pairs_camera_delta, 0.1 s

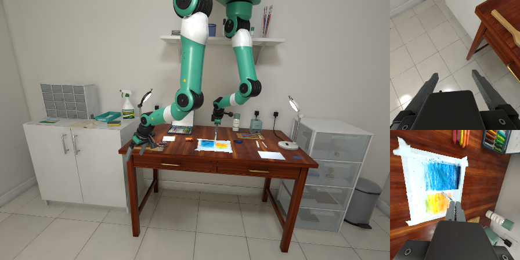R 147 -1 1295, 1 64 77, 9 -77 63, 1. L -308 132 957, -44 74 51, 53 -25 81, 80. Base. Camera 517, 4 -95 -31

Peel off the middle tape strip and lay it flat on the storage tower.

R: position x=+0 y=+1 z=-1 grip=-1 | L: position x=+0 y=+0 z=-1 | base forward=-9 left=+18 turn_left=+0.0
